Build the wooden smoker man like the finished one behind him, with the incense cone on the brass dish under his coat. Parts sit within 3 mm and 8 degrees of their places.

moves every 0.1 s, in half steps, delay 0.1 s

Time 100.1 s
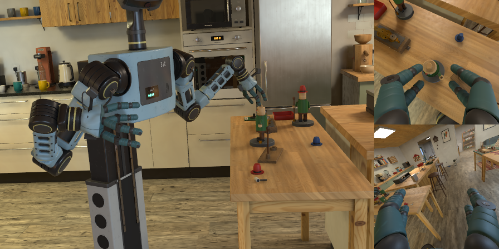C513 R465561521596519518511533406112t519434631i519566631m481566631r481434631e393594571 L579594758550584520537500407051t519533631i519466631m481467631r481533631e496592721

L491502420490546487500
L489510419490546484500
L489516419490546481500
L489520419491546480500
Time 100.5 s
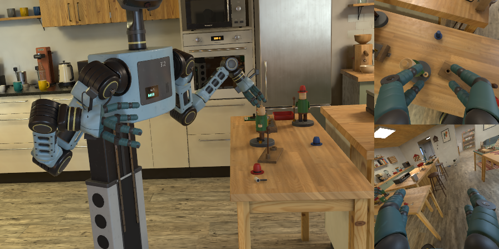C513 R465561521596519518511533406112t519434631i519566631m481566631r481434631e393594571 L578594744559581502511494401051t519533631i519466631m481467631r481533631e492595717

L491522420493544476500
L491522420493544474500
L491524420494542472500
L491526420496542471500
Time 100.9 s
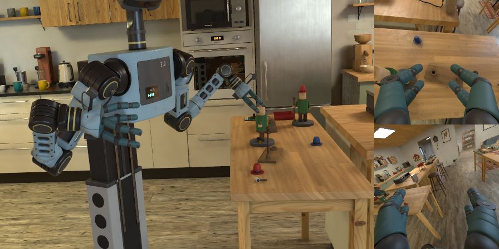C513 R465561521596519518511533406112t519434631i519566631m481566631r481434631e393594571 L577598730568572483485491402051t519533631i519466631m481467631r481533631e486600708

L491526420497540469500
L491528423497538466500
L491528426497534466500
L491528426498528467500
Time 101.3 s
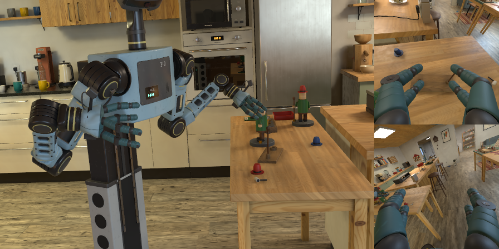C513 R465561521596519518511533406112t519434631i519566631m481566631r481434631e393594571 L575602716574558466461494408051t519533631i519466631m481467631r481533631e479603698

L492526428499524473500
L492522437500516482500
L495516449
L497510469
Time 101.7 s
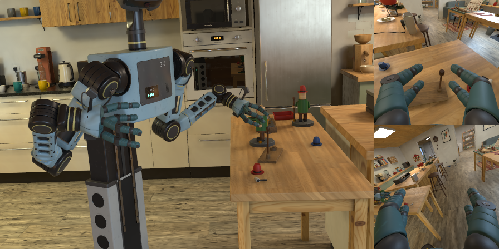C513 R465561521596519518511533406112t519434631i519566631m481566631r481434631e393594571 L574606705576547456450501414051t519533631i519466631m481467631r481533631e474604687

hold
hold
hold
hold
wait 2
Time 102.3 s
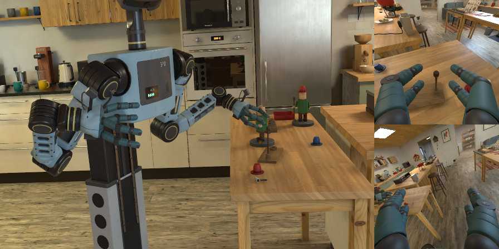C513 R465561521596519518511533406112t519434631i519566631m481566631r481434631e393594571 L574607702576547455449501414051t519533631i519466631m481467631r481533631e473604684

L511516496t500490500i500510500m500510500r500490500
L519532492t500497500i500505500m500505500r500495500
L520548491t500497500m500504500
L514554493t500495500i500505500m500505500r500496500
L505550497t500495500r500496500
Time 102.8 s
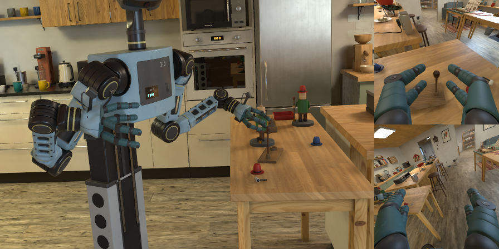C513 R464561521596519518511533406112t519434631i519566631m481566631r481434631e393594571 L576611701576546455449501414041t519529631i519472631m481472631r481527631e474604683

L501538498t500496500
L500524500t500497499i500506499m500506498r500494499
Lt500500501i500501500m500501500r500501500
Lt500500501r500500501
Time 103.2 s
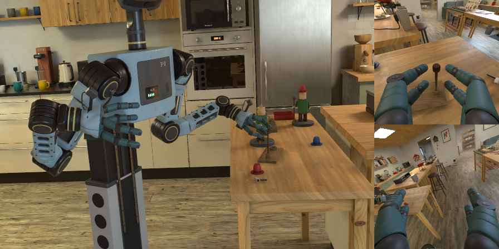C513 R465561521596519518511533406112t519434631i519566631m481566631r481434631e393594571 L577618700576546455449501414030t519523631i519477631m481477631r481523631e474604681

Lr500501501
hold
Lt500500499
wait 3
Lt500496500i500505500m500505500r500495500
hold
Lt500496500m500505500r500494500
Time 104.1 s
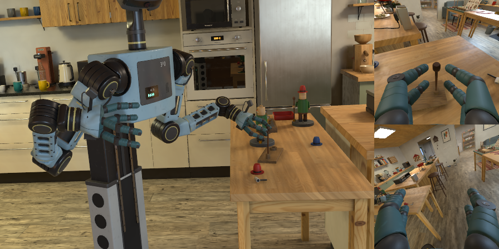C513 R465561521596519518511533406112t519434631i519566631m481566631r481434631e393594571 L577618700576547455449501414029t519523631i519478631m481478631r481522631e473604681

Lt500496500i500505500m500505500r500495500
Lt500496500i500505500m500505500r500495500
Lt500496500m500505500r500495500
Lt500496500i500505500m500505500r500495500
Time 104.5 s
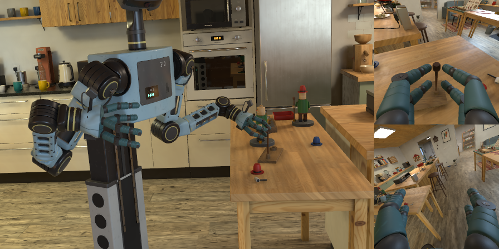C513 R465561521596519518511533406112t519434631i519566631m481566631r481434631e393594571 L577618700576547455449501414017t519517631i519484631m481484631r481516631e473604681

Lt500496500i500505500m500505500r500495500
Lt500501500i500500501m500505500r500495500
Li500499500m500505500r500495500
Lm500505500r500495500
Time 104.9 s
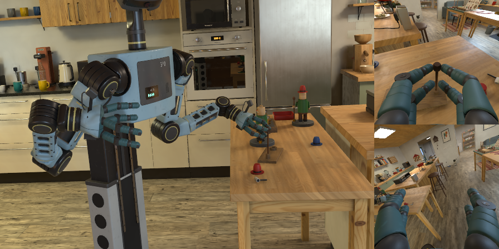C513 R465561521596519518511533406112t519434631i519566631m481566631r481434631e393594571 L577618700576547455449501414012t519515631i519486632m481490631r481510631e473604681

Lt500499500i500504499m500501499r500498499
Lt500493498i500512496m500508496r500492496
Lt500488495i500520491m500516491r500484491
Lt500485493i500523488m500521488r500480488
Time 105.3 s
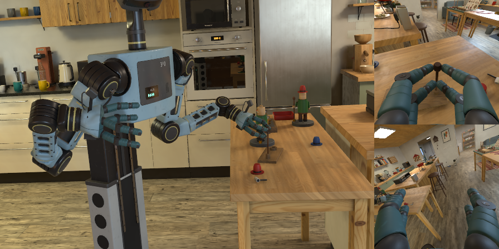C513 R465561521596519518511533406112t519434631i519566631m481566631r481434631e393594571 L577618700576547455449501414011t519515631i519488631m481493631r481507631e473604681

Lm500519489
L500498500t500486494
L500490500
L500480500
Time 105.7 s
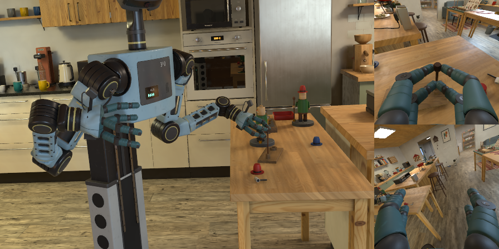C513 R465561521596519518511533406112t519434631i519566631m481566631r481434631e393594571 L577618700576547455449501414009t519514630i519489631m481495630r481505630e473604681

L502464501
L500450503
L500440500
L500436500
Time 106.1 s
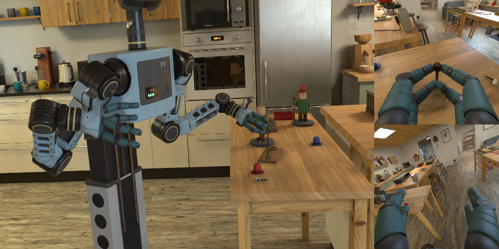C513 R465561521596519518511533406112t519434631i519566631m481566631r481434631e393594571 L577613700576547455449501414008t519514630i519489631m481495630r481505630e474604683

L500444500
L500456500
L502474501
L500488500
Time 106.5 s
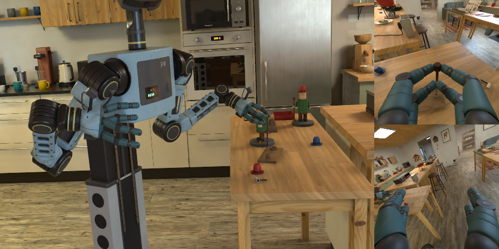C513 R465561521596519518511533406112t519434631i519566631m481566631r481434631e393594571 L577604700576547455449501414008t519514630i519489631m481495630r481505630e475604686

hold
hold
hold
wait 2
L501492521501496498500
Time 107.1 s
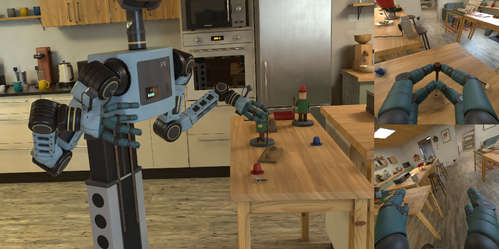C513 R465561521596519518511533406112t519434631i519566631m481566631r481434631e393594571 L577602700576547455449501414008t519514630i519489631m481495630r481505630e475604686

L503484541501490498500
L502478561501478498500
L501474571498464499500
L500474575498456499500e506504484
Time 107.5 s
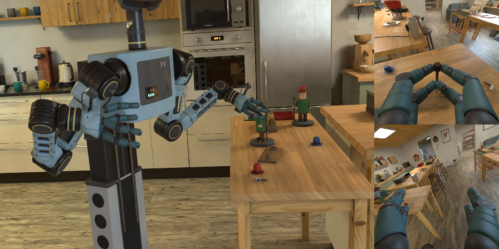C513 R465561521596519518511533406112t519434631i519566631m481566631r481434631e393594571 L577600707580546461456502410008t519514630i519489631m481495630r481505630e476604688

L500472575498452499500
L502474574501450498500
L503472575501450498500
L503474575501448498500
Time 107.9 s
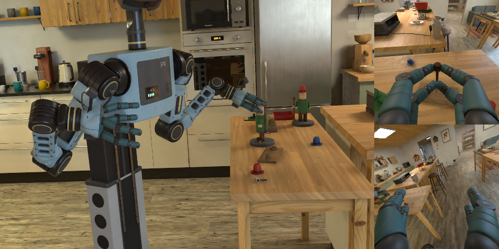C513 R464561521596519518511533406112t519434631i519566631m481566631r481434631e393594571 L577595720588546484481501402008t519514630i519489631m481495630r481505630e477605686

L502474577500448497500
L502474577500448497500
L502476577498450499500
L503476575500450500500
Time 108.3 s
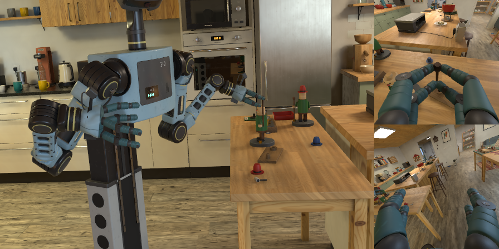C513 R465561521596519518511533406112t519434631i519566631m481566631r481434631e393594571 L578591733589545510510501401008t519514630i519489631m481495630r481505630e481606684

L503480575500452500500
L503484572501456498500
L504488568501464498500
L503500557500474500500
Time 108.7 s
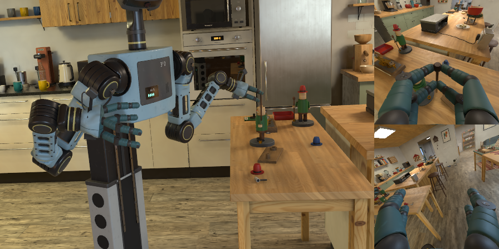C513 R465561521596519518511533406112t519434631i519566631m481566631r481434631e393594571 L578587746584544532536500407008t519514630i519489631m481495630r481505630e488607684

L502510545500484500500
L501522527
L500528513
L499524504
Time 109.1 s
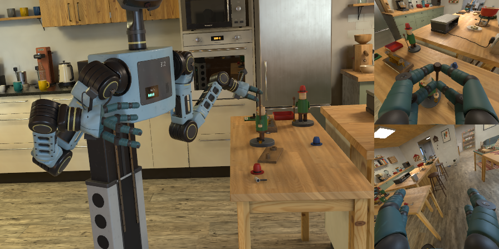C513 R465561521596519518511533406112t519434631i519566631m481566631r481434631e393594571 L578589754580544540544500410008t519514630i519489631m481495630r481505630e491607685

hold
hold
L500500500
hold
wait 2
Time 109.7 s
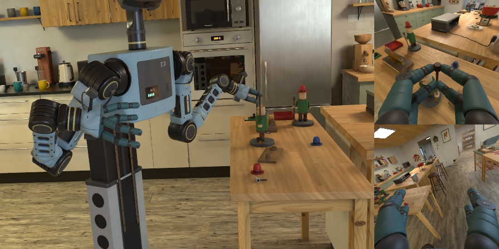C513 R465561521596519518511533406112t519434631i519566631m481566631r481434631e393594571 L578591754580544540544500410008t519514630i519489631m481495630r481505630e490607684

L500502497
L498506496
L498512496
L498518499
L500520500
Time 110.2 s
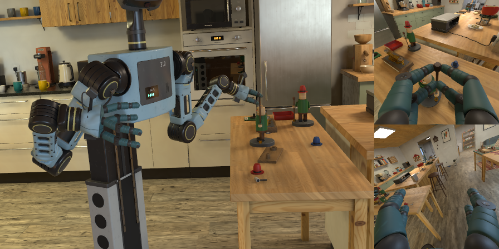C513 R465561521596519518511533406112t519434631i519566631m481566631r481434631e393594571 L578593753580544540544500410008t519514630i519489631m481495630r481505630e490607683

L499520502
L499524502
L499532502
L499546502
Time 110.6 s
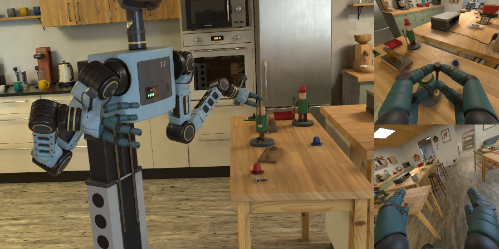C513 R465561521596519518511533406112t519434631i519566631m481566631r481434631e393594571 L578596754580544540544500410008t519514630i519489631m481495630r481505630e489607681

L498556499
L500558500t500487495i500523488
L500552500
L500540500
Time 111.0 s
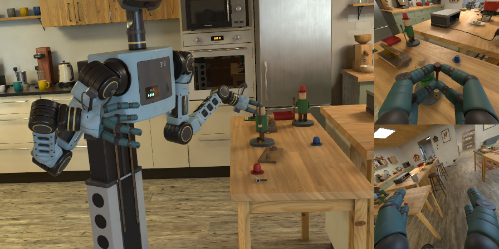C513 R465561521596519518511533406112t519434631i519566631m481566631r481434631e393594571 L578605753580544540544500410009t519514630i519489631m481495630r481505630e486607678

L500528500
L500516500
hold
hold
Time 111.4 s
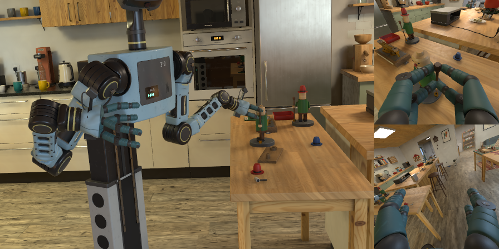C513 R465561521596519518511533406112t519434631i519566631m481566631r481434631e393594571 L578610754580544540544500410009t519514630i519489631m481495630r481505630e485607677

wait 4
L499506502
L499512502
L499516502
L500516500
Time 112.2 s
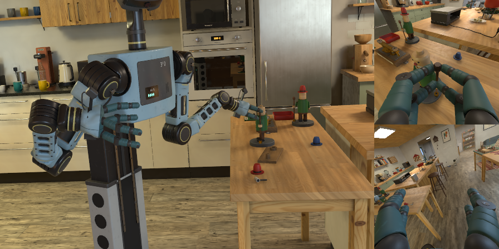C513 R465561521596519518511533406112t519434631i519566631m481566631r481434631e393594571 L578611754580544540544500410009t519514630i519489631m481495630r481505630e485607677

L500514500
L500514500
L500514500
L500512500
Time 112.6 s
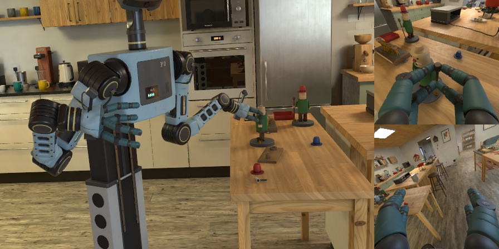C513 R465561521596519518511533406112t519434631i519566631m481566631r481434631e393594571 L578613754580544540544500410009t519514630i519489631m481495630r481505630e484607676

L500508500
hold
hold
hold
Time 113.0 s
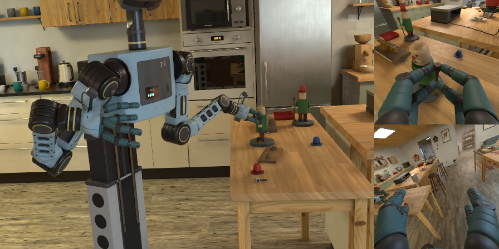C513 R465561521596519518511533406112t519434631i519566631m481566631r481434631e393594571 L578615754580544540544500410009t519514630i519489631m481495630r481505630e484607676

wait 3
L499504502498500499500t500490496i500518491m500515492r500485492
L497510503497500497500t500492497i500515493m500512494r500488494
L495514503t500493498i500513494m500510495r500491495
L495514503t500494498i500511495m500508496r500492496
L496510502498500499500t500495499i500510496m500507497r500493497
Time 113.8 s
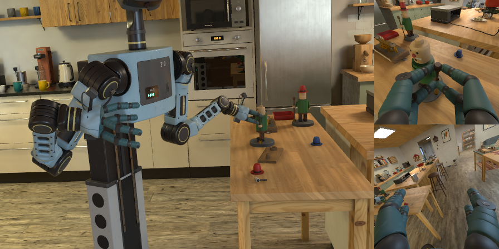C513 R465561521596519518511533406112t519434631i519566631m481566631r481434631e393594571 L577616754581544539544499410009t519515631i519489631m481494630r481506630e484607676

L499504502i500509496m500506497r500493497
Lt500495499i500508497m500505498r500494498
Lt500495499
Lr500495498
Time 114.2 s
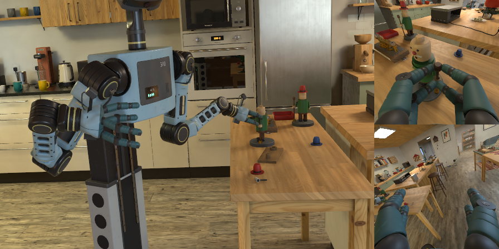C513 R464561521596519518511533406112t519434631i519566631m481566631r481434631e393594571 L577617754581544539544498410010t519515631i519489631m481494630r481506630e483606676

Li500507497m500505498
Lt500496498
hold
hold
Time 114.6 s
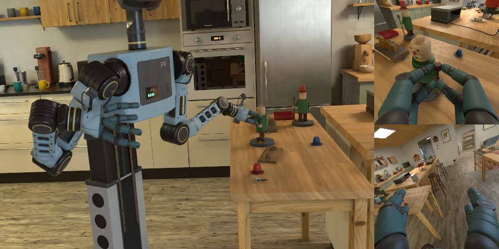C513 R465561521596519518511533406112t519434631i519566631m481566631r481434631e393594571 L577617754581544539544498410010t519515631i519489631m481494630r481506630e483606676

Lt500498500i500503499m500502499r500498499
Lt500500501i500499500m500501500r500501500
Lt500502500i500498500m500498500r500502500
Lt500504500i500496500m500496500r500504500
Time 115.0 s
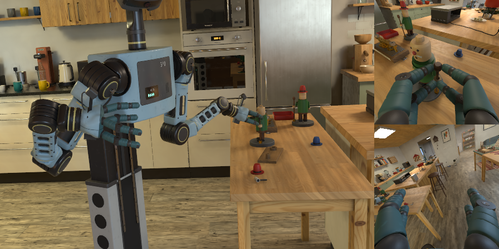C513 R465561521596519518511533406112t519434631i519566631m481566631r481434631e393594571 L577617754581544539544498410012t519516632i519488631m481493631r481507631e483607676

Lt500510499i500489500m500486500r500514500
Lt500508500i500490500m500486500r500514500
Lt500503500i500493500m500488500
hold
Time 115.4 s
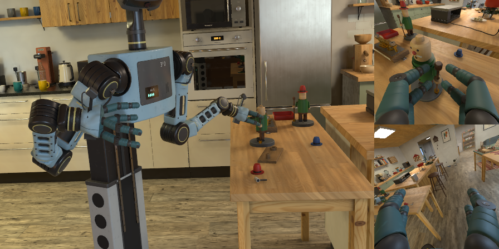C513 R465561521596519518511533406112t519434631i519566631m481566631r481434631e393594571 L577617754581544539544498410030t519525631i519479631m481481631r481519631e483607676

hold
hold
hold
Le483498514
Le458492538
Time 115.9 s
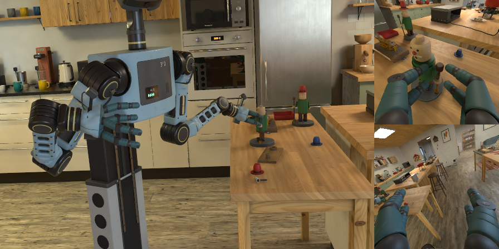C513 R465561521596519518511533406112t519434631i519566631m481566631r481434631e393594571 L577617754581544539544498410030t519523631i519477631m481477631r481522631e483607676

Le436484562
Le429476574
L499500502500500500500e431470581
Lt500503500i500496500m500496501r500504501e437466580
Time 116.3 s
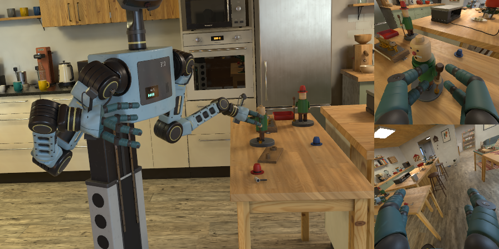C513 R465561521596519518511533406112t519434631i519566631m481566631r481434631e393594571 L577617754581544540545498411030t519523631i519477631m481477631r481522631e475605684

L489496494t500508500i500492500m500492501r500509501e441464563
L477488487r500508500e446470534
L465480476m500495500e449476505
L460474470502502501500e453480488
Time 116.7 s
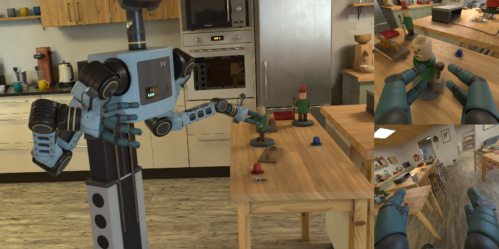C513 R465561521596519518511533406112t519434631i519566631m481566631r481434631e393594571 L575616754581544540545498411042t519530631i519471631m481471631r481529631e465599694

L466472454504508511500r500501500e461484484
L481472435509514520500e473486488
L497476412515528538500
L511480395522540552500
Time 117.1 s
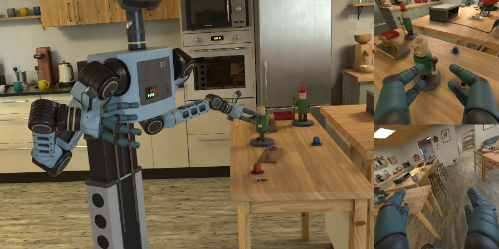C513 R464561521596519518511533406112t519434631i519566631m481566631r481434631e393594571 L570612746580547538542502409046t519531631i519469631m481469631r481531631e458596692

L516486386524552562500
L516492383525560564500
L510498381523566563500
L504502379519572562500e572474611
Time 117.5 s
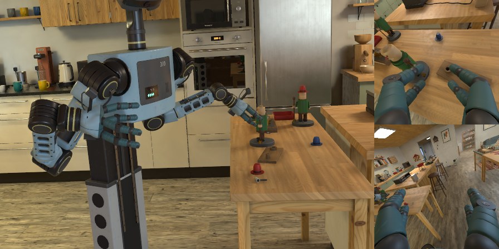C513 R464561521596519518511533406112t519434631i519566631m481566631r481434631e393594571 L571609728570566526514524404046t519531631i519469631m481469631r481531631e460594702

L495506380514576555500e578470600
L490510380509580552500e584470587
L482516384505584548500e581472569
L477522386500586544500
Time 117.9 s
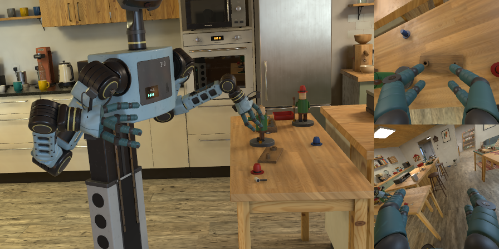C513 R465561521596519518511533406112t519434631i519566631m481566631r481434631e393594571 L571611708553585508465530411046t519531631i519469631m481469631r481531631e472589719

L473530388495588540500
L471536391491588534500
L473544395486588530500
L476550397481584523500
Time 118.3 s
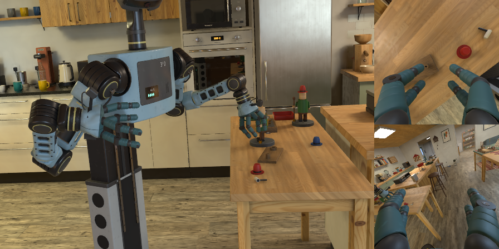C513 R465561521596519518511533406112t519434631i519566631m481566631r481434631e393594571 L566616688530595487422517440046t519531631i519469631m481469631r481531631e484586727

L482554408480570518500
L489554421483552512500
L495546439489532507500
L500536456
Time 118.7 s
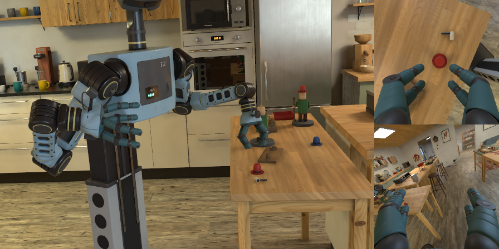C513 R465561521596519518511533406112t519434631i519566631m481566631r481434631e393594571 L562625672509595470403502476046t519531631i519469631m481469631r481531631e493586728

L502522473
L501512486497502500500
hold
hold
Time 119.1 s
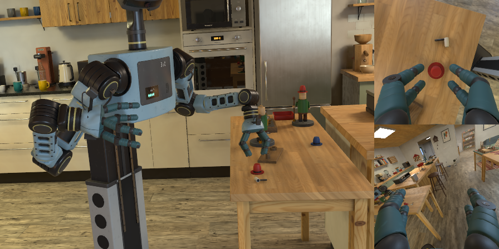C513 R465561521596519518511533406112t519434631i519566631m481566631r481434631e393594571 L562629666506594467401500483046t519531631i519469631m481469631r481531631e496587726

hold
hold
hold
L502510491
L504522483
